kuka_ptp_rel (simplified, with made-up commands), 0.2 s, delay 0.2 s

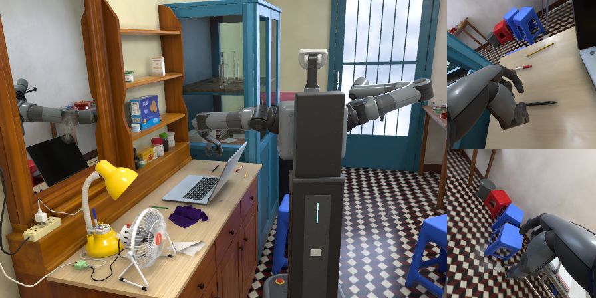R joints 93 110 -87 135 76 -103 122, 446 -424 309, -1 -1 -100, 15 -99 0, 52, tips 16 -1 124, 28 93 125, 6 43 74, -13 41 66. L joints 38 78 -43 72 116 -79 -83, 524 484 87, -6 12 -99, -18 98 13, 9, tips 17 -28 108, 25 -64 109, 6 -44 75, -13 -40 67. Torso joints 618. Base. Camera -1584 302 741, 96 5 -28, 5 -100 -3

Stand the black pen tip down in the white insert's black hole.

R: PTP_REL {A1 0.17, A2 0.83, A3 0.15, A4 0.81, A5 0.10, A6 -0.06, A7 0.02}
R: GRIP(52.4)
L: PTP_REL {A1 2.89, A2 -4.44, A3 0.65, A4 -7.59, A5 -0.21, A6 -3.36, A7 -4.84}
SET_base({forward -0.1, left 0.0, turn_left -0.07})
